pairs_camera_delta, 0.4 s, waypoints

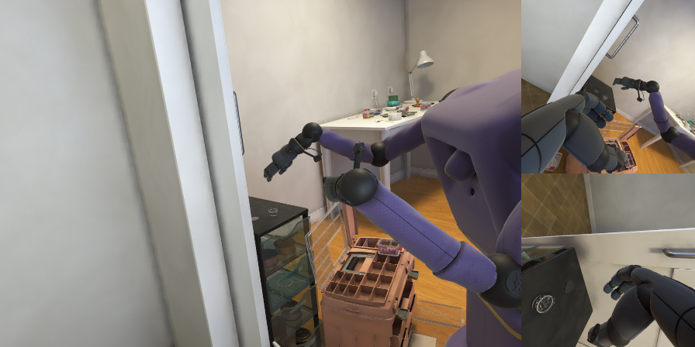R 52 2 1302, -38 61 69, -73 26 -64, 54, tips 17 5 106, 26 75 107, 7 75 107. L 216 20 866, 63 -3 78, 77 -15 -62, 45, tips 16 -10 106, 26 -71 107, 7 -71 107. Camera 1142, -13 -96 -25

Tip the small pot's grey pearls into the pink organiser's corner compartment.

R: position x=+14 y=+97 z=+26 rotation rx=+0.0 ry=+0.0 rz=-0.1 grip=+1 thumb thumb_x=+0 thumb_y=-1 thumb_z=+0 index index_x=+0 index_y=+0 index_z=+0 middle middle_x=+0 middle_y=+0 middle_z=+0 | L: position x=+14 y=+97 z=+25 rotation rx=+0.2 ry=+0.1 rz=-0.5 grip=+1 thumb thumb_x=+0 thumb_y=+0 thumb_z=+0 index index_x=+0 index_y=+0 index_z=+0 middle middle_x=+0 middle_y=+0 middle_z=+0
